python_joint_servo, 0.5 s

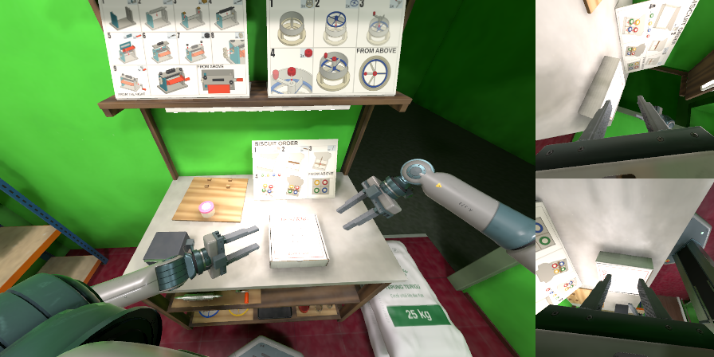R joints 67 40 -70 94 -77 78 -61, 587 -114 986, -19 54 -82, -94 -34 0, 60. L joints -21 53 -24 138 -4 -17 149, 433 173 948, 76 -61 -24, 40 14 91, 60. Torso joints 786. Base. Camera 134 26 1519, 71 23 -66, 31 -95 0
right.servo_j([1.164, 0.700, -1.217, 1.646, -1.343, 1.358, -1.070])
right.gripper.move(0.060)
left.servo_j([-0.369, 0.922, -0.415, 2.406, -0.076, -0.289, 2.600])
left.gripper.move(0.060)
torso.move(0.786)
base.move(0.000, 0.000, 0.000)

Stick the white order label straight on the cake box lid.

right.servo_j([1.167, 0.703, -1.216, 1.640, -1.341, 1.364, -1.076])
left.servo_j([-0.369, 0.921, -0.416, 2.406, -0.076, -0.290, 2.599])
